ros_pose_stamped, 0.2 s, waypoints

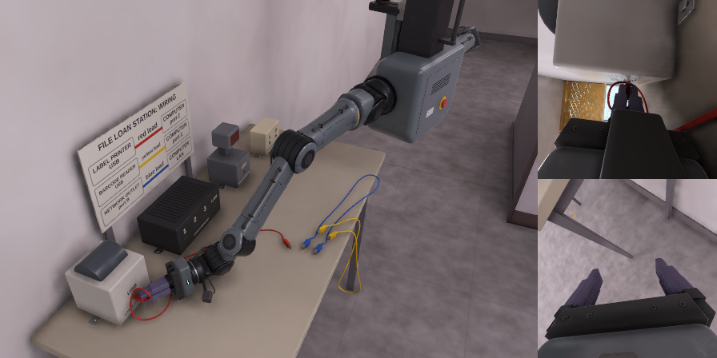R 266 -267 757, -5 62 -79, 92 -27 -27, 94. L 138 1037 827, 25 97 -4, -8 -2 -100, 8. Base. Camera -593 1371 1708, 55 -60 -58, -74 -67 0
right_pose: {position: {x: 0.2659, y: -0.2667, z: 0.7574}, orientation: {x: -0.779, y: -0.534, z: -0.161, w: 0.286}}
right_gripper: {position: 0.0940}
left_pose: {position: {x: 0.1384, y: 1.0369, z: 0.8273}, orientation: {x: -0.713, y: 0.117, z: -0.064, w: 0.688}}
left_gripper: {position: 0.0079}
base: {forward: 0.0000, left: 0.0000, turn_left: 0.000}

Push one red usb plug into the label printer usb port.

right_pose: {position: {x: 0.2687, y: -0.2659, z: 0.7577}, orientation: {x: -0.779, y: -0.534, z: -0.162, w: 0.285}}
left_pose: {position: {x: 0.1487, y: 1.0411, z: 0.8273}, orientation: {x: -0.713, y: 0.117, z: -0.074, w: 0.688}}
left_gripper: {position: 0.0005}
base: {forward: -0.0001, left: 0.0000, turn_left: 0.000}
